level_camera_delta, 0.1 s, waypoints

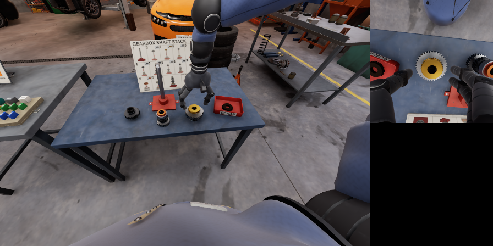R 51 417 472, -2 100 5, -99 -1 -16, 88, tips 0 -56 177, 15 55 178, -15 55 178. Base. Camera 525, 0 77 63, 100 0 0

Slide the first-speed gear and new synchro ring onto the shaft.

R500489499514500507526t500487500i500513500m500513500 B500500500
